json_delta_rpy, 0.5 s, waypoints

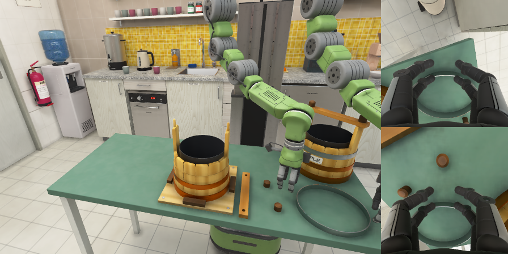R 464 109 846, 2 3 -100, -93 36 0, 40, tips 19 -28 146, 18 28 147, -18 28 147, -18 -28 147. L 561 357 847, -1 -3 -100, 93 -36 0, 40, tips 18 28 147, 18 -28 147, -18 -28 147, -18 28 147. Base. Camera 1137 -68 1370, -87 -23 -43, -24 97 -4

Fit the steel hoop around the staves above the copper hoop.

{"right": {"position": {"x": 0.8, "y": 0.3, "z": -0.1}, "grip": 0.31, "thumb": {"thumb_x": 0.0, "thumb_y": 0.6, "thumb_z": -0.1}, "index": {"index_x": 0.0, "index_y": 0.1, "index_z": -0.1}, "middle": {"middle_x": 0.0, "middle_y": 0.1, "middle_z": -0.1}, "ring": {"ring_x": 0.0, "ring_y": 0.7, "ring_z": 0.0}}, "left": {"position": {"x": 0.6, "y": 0.3, "z": -0.4}, "thumb": {"thumb_x": 0.0, "thumb_y": 0.1, "thumb_z": 0.0}, "index": {"index_x": 0.0, "index_y": -0.3, "index_z": 0.1}, "middle": {"middle_x": 0.0, "middle_y": -0.7, "middle_z": 0.0}, "ring": {"ring_x": 0.0, "ring_y": 0.1, "ring_z": -0.1}}, "base": {"forward": -0.2, "left": -0.6, "turn_left": 0.0}}
